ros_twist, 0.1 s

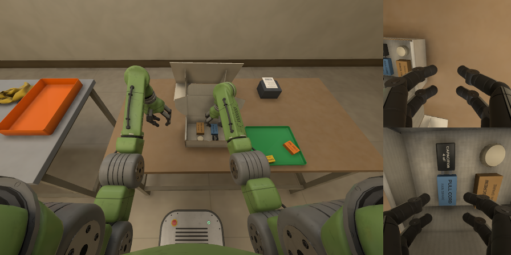R 597 -136 78, 13 0 -99, 1 100 0, 50, tips 19 -33 146, 18 33 146, -18 33 147, -18 -33 147. L 537 143 170, 0 -17 -98, 0 98 -17, 30, tips 19 23 147, 18 -23 147, -18 -23 146, -18 23 146. Base. Head 0 55. Camera 106 0 737, 57 0 -82, 0 -100 0

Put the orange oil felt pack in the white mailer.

right_twist: {linear: {x: -0.036, y: -0.119, z: 0.117}, angular: {x: 0.00, y: 0.07, z: -0.43}}
right_gripper: {position: 0.062}
right_thumb: {thumb_x: 0.000, thumb_y: -0.060, thumb_z: 0.000}
right_index: {index_x: 0.000, index_y: 0.060, index_z: 0.000}
right_middle: {middle_x: 0.000, middle_y: 0.060, middle_z: 0.000}
right_ring: {ring_x: 0.000, ring_y: -0.060, ring_z: 0.000}
left_twist: {linear: {x: 0.000, y: 0.000, z: 0.000}, angular: {x: 0.00, y: 0.00, z: 0.00}}
left_gripper: {position: 0.030}
left_thumb: {thumb_x: 0.000, thumb_y: 0.000, thumb_z: 0.000}
left_index: {index_x: 0.000, index_y: 0.000, index_z: 0.000}
left_middle: {middle_x: 0.000, middle_y: 0.000, middle_z: 0.000}
left_ring: {ring_x: 0.000, ring_y: 0.000, ring_z: 0.000}
cmd_vel: {linear: {x: 0.000, y: 0.000}, angular: {z: 0.00}}
head: {pan: 0.00, tilt: 0.00}
